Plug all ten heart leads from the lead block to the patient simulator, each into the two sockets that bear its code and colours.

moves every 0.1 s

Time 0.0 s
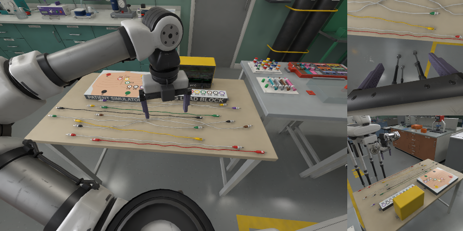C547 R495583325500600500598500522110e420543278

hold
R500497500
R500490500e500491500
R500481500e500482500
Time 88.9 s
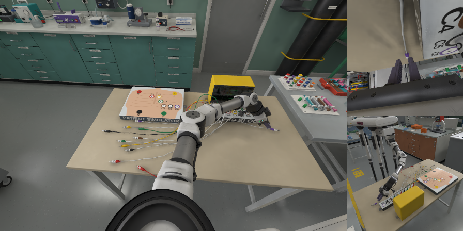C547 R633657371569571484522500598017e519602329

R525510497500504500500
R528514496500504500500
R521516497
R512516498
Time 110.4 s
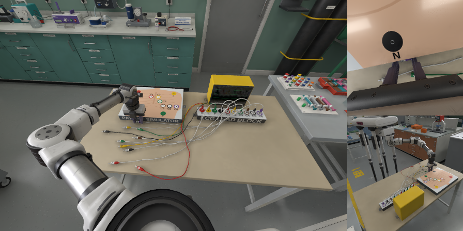C547 R447663381500600499600500492032e423582297

R500500500500500500497
hold
hold
hold
R499500497
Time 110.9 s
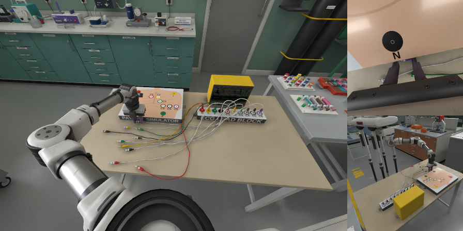C547 R447663380500600499600500492031e423582297

R499500494
R499500491
R499500489
R499500490
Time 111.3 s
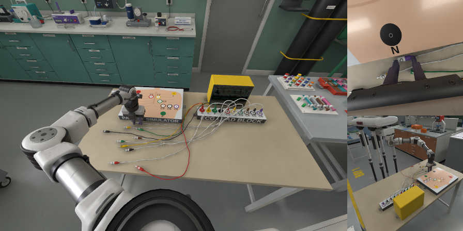C547 R447663377500600499600500492031e421582294

R499500492
R500500495
hold
hold
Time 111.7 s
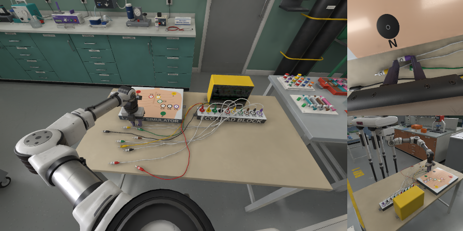C547 R446663375500600499600500492031e420582292

hold
R500500500500500500512
R500499500
R500494500
R499488500
R499483500
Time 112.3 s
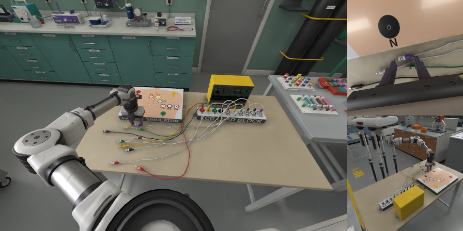C547 R446661375500600499600500492043e420581292

R500481500
R501484500498504500500
R502488499494510501475e507489511
R505492499489520503500
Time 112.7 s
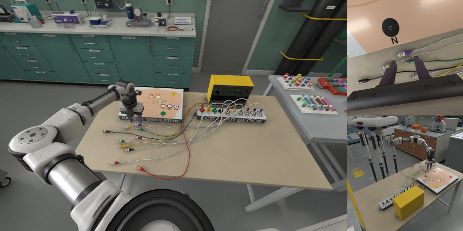C547 R447655375500600496599500486043e420577293

R509493498485527505500
R512496498483532507500
R512498498483535510500e529492534
R512499498483536512500e532490534
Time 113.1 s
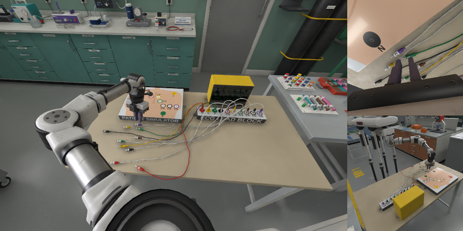C547 R450652374485596477585500447018e430574305

R512499498485536514500e530490529
R512500498487535516500e527490523
R512501498490536517500e524489519
R513501498492536517500
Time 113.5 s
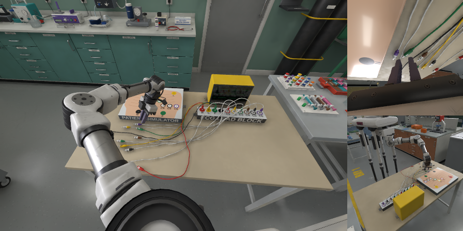C547 R455651374453585474549500413018e441570315

R515501498494536517500
R515501498497533514500
R514501498499528510500e509486504
R511501498500521505500
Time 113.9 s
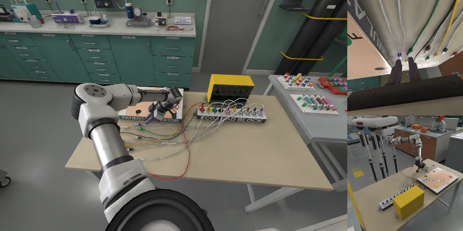C547 R461651373431572496505500400018e446565319

R508501499500514502500
R504501499500507500500
hold
R500500500
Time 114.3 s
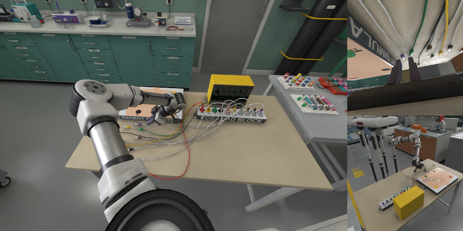C547 R463652373430571506492499400018e446563318

hold
hold
R489503503
R478506507
R465510510501499500500
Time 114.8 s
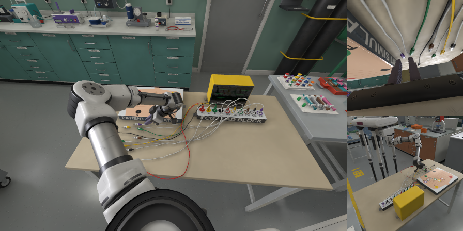C547 R459653374430571505492499400018e444564317

R462513511501499500500
R467517509e492507495
R480519505500499500500
R491516502
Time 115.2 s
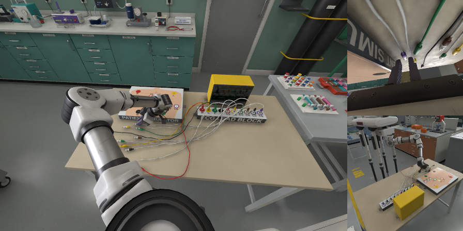C547 R446659377430571505493500400018e441567315

R497510501500500500483
R499504500
hold
hold
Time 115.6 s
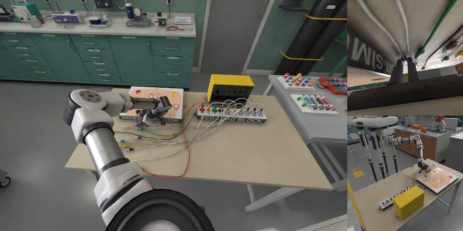C547 R445661378430571505493500400013e441569316

hold
hold
hold
hold
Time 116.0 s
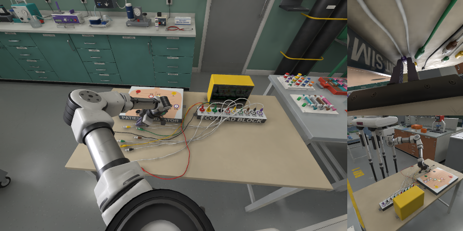C547 R445661378430571505493500400011e441569316

R500492500500500498500
R501481499500499496500
R506467500500494488500
R513459503500487480500
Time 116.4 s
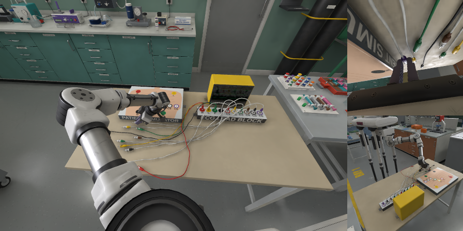C547 R446657377432574504494500400011e438565313

R521460508501482474500e488489487
R528467512502479471500e491495490
R534477516505478469500
R536483518508478469500
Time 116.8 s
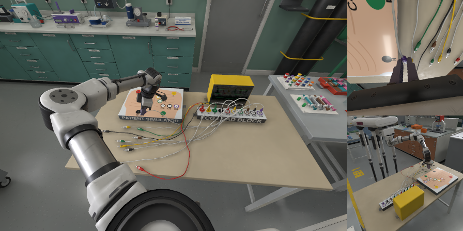C547 R457642382469595492524500403011e434563309

R537489519510477470500
R537492519512477471500e485520487
R538494520515477472500e483522484
R538494520517477473500e481523480
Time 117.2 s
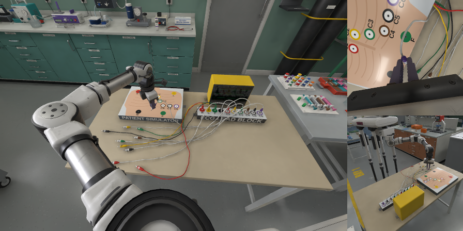C547 R470639388505600503550500413011e429571304

R539494521519476475500e482524479
R540494522521476477500
R543496523522477479500
R544496524522478482500
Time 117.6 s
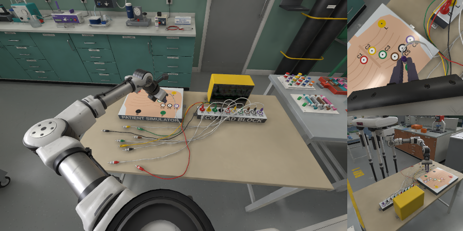C547 R488636398532586540578500438011e423580297

R543505521518482487500
R539512518514486491500
R528517513508492495500e512520512
R515517507
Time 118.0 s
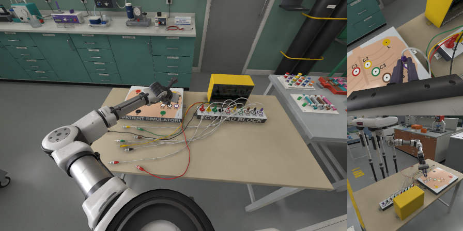C547 R503640406532571563589499455011e426590300

R505510503
R502506500
hold
hold
